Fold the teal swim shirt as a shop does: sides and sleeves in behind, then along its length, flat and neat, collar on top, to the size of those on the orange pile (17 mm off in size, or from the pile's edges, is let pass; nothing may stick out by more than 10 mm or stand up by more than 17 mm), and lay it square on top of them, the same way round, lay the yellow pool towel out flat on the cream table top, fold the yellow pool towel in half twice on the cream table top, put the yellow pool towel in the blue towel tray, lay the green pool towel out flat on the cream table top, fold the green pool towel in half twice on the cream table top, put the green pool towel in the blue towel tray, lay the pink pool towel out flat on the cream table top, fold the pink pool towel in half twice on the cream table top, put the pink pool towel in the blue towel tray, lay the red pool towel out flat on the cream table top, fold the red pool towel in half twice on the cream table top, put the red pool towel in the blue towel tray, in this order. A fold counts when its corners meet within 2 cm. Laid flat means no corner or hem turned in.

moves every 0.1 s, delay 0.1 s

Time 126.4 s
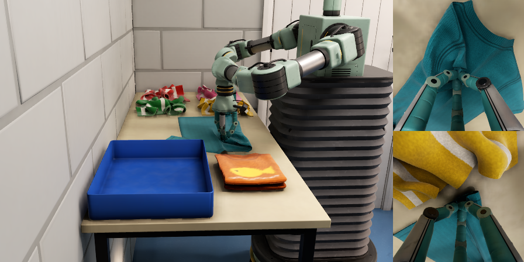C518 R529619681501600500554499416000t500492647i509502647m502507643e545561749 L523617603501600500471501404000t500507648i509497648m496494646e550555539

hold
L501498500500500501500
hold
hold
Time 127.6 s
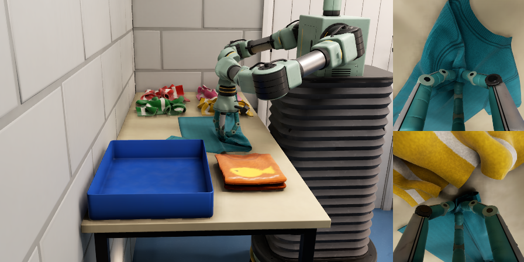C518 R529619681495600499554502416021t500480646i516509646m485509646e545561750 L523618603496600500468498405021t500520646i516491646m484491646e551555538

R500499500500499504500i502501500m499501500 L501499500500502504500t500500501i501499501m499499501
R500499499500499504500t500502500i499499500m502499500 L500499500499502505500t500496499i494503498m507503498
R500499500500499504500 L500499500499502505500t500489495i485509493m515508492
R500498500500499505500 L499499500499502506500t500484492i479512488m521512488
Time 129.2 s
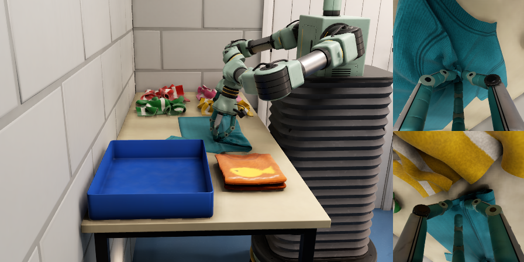C518 R523618681478597498557511419027t500478647i519511647m481511647e546561752 L516618602474597498463488408013t500516646i512493645m488493646e552555537

R494499500 L491499499m499499501
R494499500 L491498499
R494499500 L490498499
R494499500 L490498499t500499500
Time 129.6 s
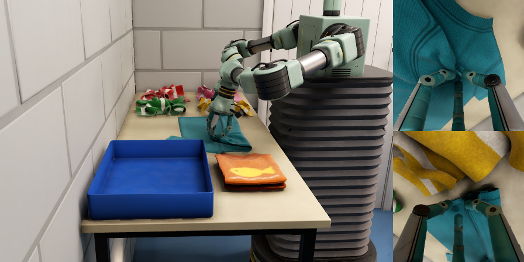C518 R521618681478597498557511419027t500478647i519511647m481511647e546561751 L513618602474597498463488408016t500517647i513492646m487492646e551555537

R494498500 L490499499i499500500
R493498499 L490499498
R493498499 L490499498m501501500
R494499499 L490499498
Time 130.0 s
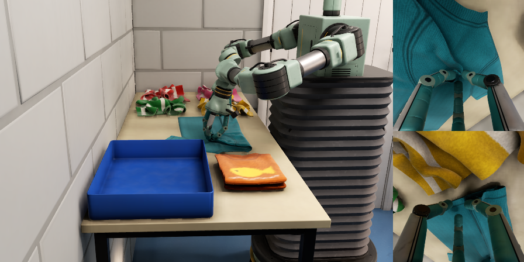C518 R519618681478597498557511419027t500478647i519511647m481511647e546560751 L509618601474597498463488408015t500516647i512492646m487492647e551555538

R494499500 L490499498i500501500
R494499500 L490498499t500503500i504498500m496498500
R494499500 L491498499t500506500i506497500m494496500
R494499499 L491498499t500505500
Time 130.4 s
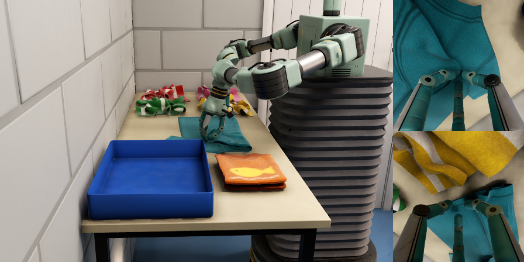C518 R517618681478597498557511419027t500478647i519511647m481511647e545560750 L506618601474597498463488408017t500517647i514492646m486492646e550555538

R494499499 L491499499
R494499499 L491499499
R494498499 L492499499
R494497500 L492497499
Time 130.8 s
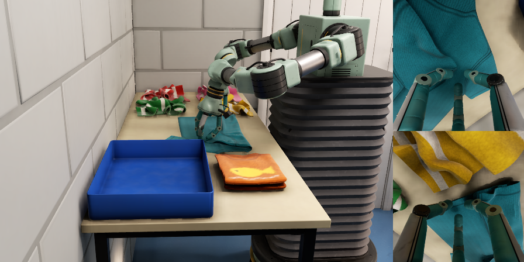C518 R514618681478597498557511419027t500478647i519511647m481511647e545560750 L503618601474597498463488408026t500521647i518490646m482489647e550555539

R494494500500500499500 L493495499500501499500
R495491499 L493491499500501498500
R495488499500500497500 L493489499501500497500
R495486499500500497500 L493486499501500497500
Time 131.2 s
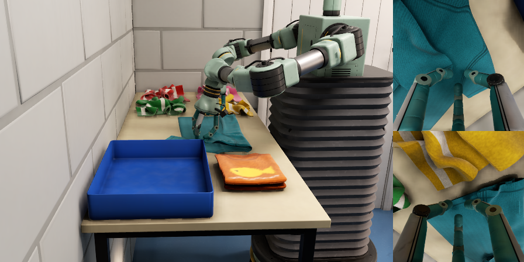C518 R512617680479598498557511419027t500478647i519511647m481511647e544559749 L500617600476597498462488408026t500521647i518489646m482489647e549554540

R495486499500500496500 L494486499501500497500
R497489499 L496489499500500497500
hold
R500496500
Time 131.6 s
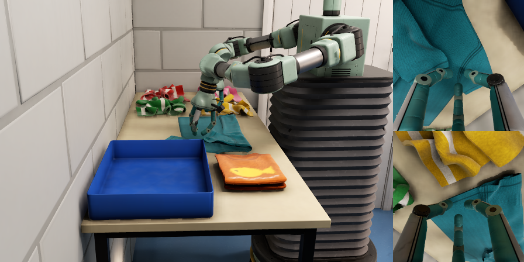C518 R511613680482598498558509419027t500478647i519511647m481511647e543557748 L498613600479598499462490408026t500521647i518489646m482489647e548551541

hold
hold
hold
R499498500500498500500 L503497501500503500500t500504500i504498500m496498500
R496496499501497499500 L506496501499507499500t500513500i511494500m489494500
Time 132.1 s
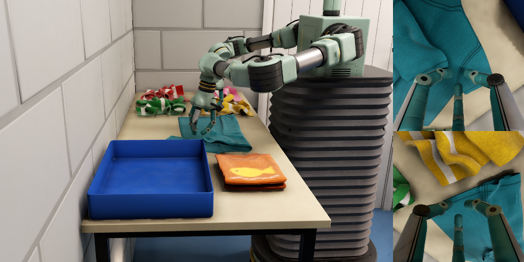C518 R511613680483598498558509419027t500478647i519511647m481511647e542556748 L498613600480598498462490408026t500521647i518489646m482489647e547551541

R493494499501495499500 L510494501499511498500t500521500i518490500m482490500
R491493498501494498500 L512492501499514498500t500525500i523487500m478487500
R489492497501492498500 L514490501499516497500i517490500
R488491497501491497500 L516489501498518497500
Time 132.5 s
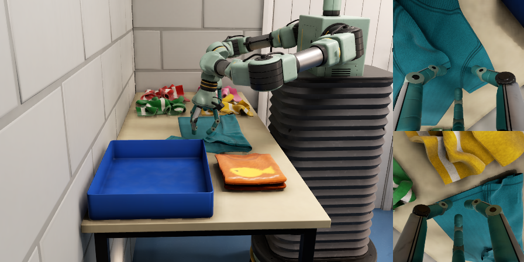C518 R509612680484599498561509421027t500478647i519511647m481511647e541555747 L500612600481598499453490412063t500541647i533481647m467481647e548549540

R486490497501490497500 L518488501498521496500
R486490497501489496500 L519488502498522496500
R485489496501489497500 L520487502498524495500
R484488496501488497500 L520487502498524495500
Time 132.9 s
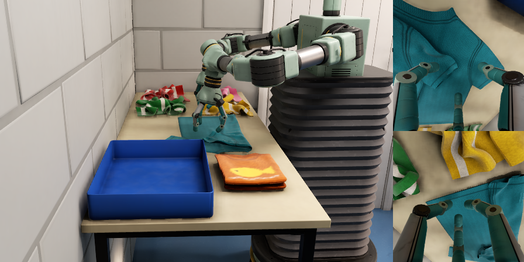C518 R504609679488599498569507428027t500478647i519511647m481511647e539552745 L505608601485599501435491425084t500550647i543475646m457475647e548546539

R483488496501488497500 L521487502498525495500
R483488496502488496500 L521486502498525495500
R484489496502488496500 L521486502498525495500
R484489496502489496500 L520486502498524495500
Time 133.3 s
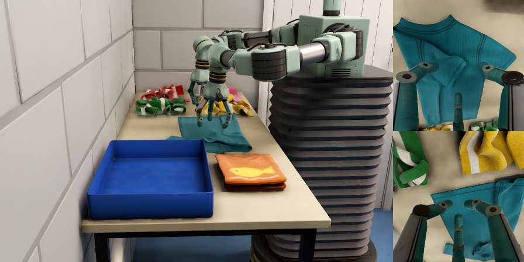C518 R499606678492600498578505438027t500478647i519511647m481511647e536548742 L512605601490600502417493445084t500550647i543475646m457475647e549541537

R485489497501489497500 L519488503498523496500
R486489497501490497500 L518488503498522496500
R488490497501491497500 L517489502498520496500
R489491497501492497500 L515490502498518496500
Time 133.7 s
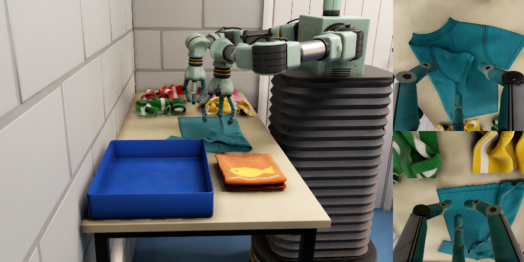C518 R494603677496600499586502448027t500478647i519511647m481511647e534544737 L518601602496600502405496469084t500550647i543475646m457475647e549537537

R491492498501493498500 L513491502499515497500
R492494498500494499500 L511493502499512498500
R495495499500496499500 L508495501
L505497500500504499500
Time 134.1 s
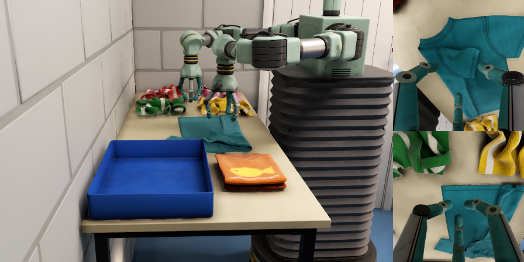C518 R490601676499600499590500456027t500478647i519511647m481511647e532541734 L522598603499600501401499486084t500550647i543475646m457475647e548534537

hold
hold
hold
hold
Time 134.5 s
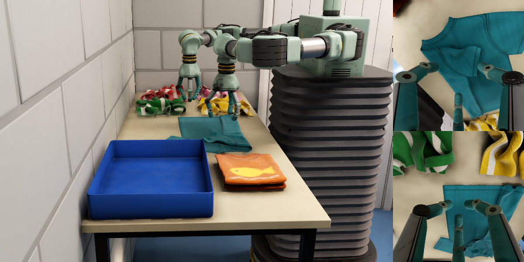C518 R490600676500600499590500457027t500478647i519511647m481511647e532541733 L523598603500600501401500490084t500550647i543475646m457475647e548533537

L502504501
L504511502
L505518502
L506523502
L506526502
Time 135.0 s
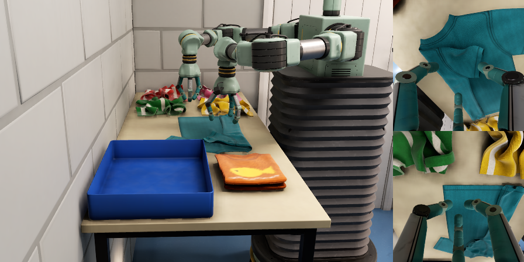C518 R490600676500600499590500457027t500478647i519511647m481511647e532541733 L524602603500600501401500490084t500550647i543475646m457475647e548535537

L507528502
L507527502
L506526502
L504523501
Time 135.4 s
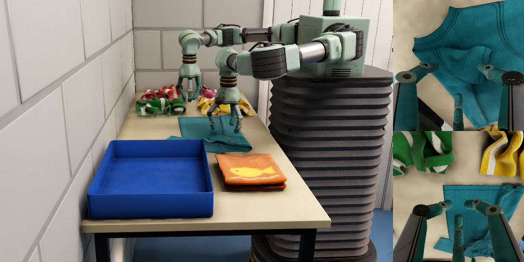C518 R490600676500600499590500457027t500478647i519511647m481511647e532541733 L525611604500600501401500490084t500550647i543475646m457475647e548541538

L502520501
L502517500
L501514500
L501510500
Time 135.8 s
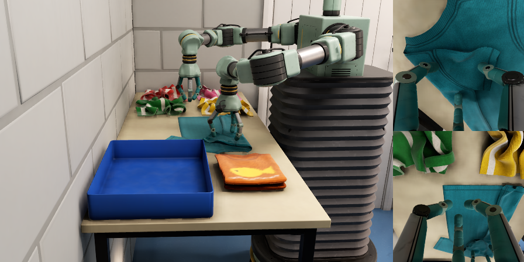C518 R490600676500600499590500457027t500478647i519511647m481511647e532541733 L526617604500600501401500490084t500550647i543475646m457475647e549546538

L501507500
hold
hold
hold
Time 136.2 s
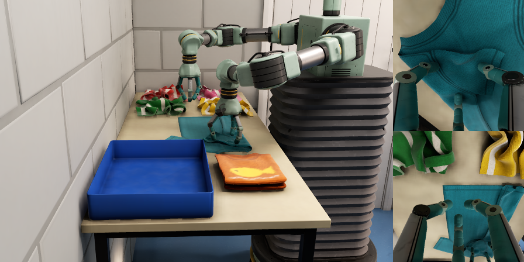C518 R490600676500600499590500457027t500478647i519511647m481511647e532541733 L526620604500600501401500490084t500550647i543475646m457475647e549548538

hold
L503499500
L504499501
L507499501499499500500
L508499501
L510499500500498500500
